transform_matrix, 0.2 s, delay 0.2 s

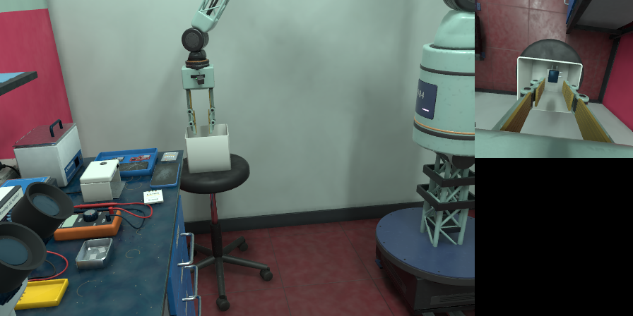R 916 -216 730, 1 0 -100, 100 -2 1, 50. Base. Camera 859 1317 1214, -4 -92 -38, -100 7 -6
matrix: 0.022 1.000 0.013 0.916 1.000 -0.022 -0.002 -0.216 -0.002 0.013 -1.000 0.730; gripper: 0.050
base: 0.000 0.000 0.000

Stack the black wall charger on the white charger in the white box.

matrix: 0.022 1.000 -0.006 0.915 1.000 -0.022 0.000 -0.216 0.000 -0.006 -1.000 0.814; gripper: 0.090
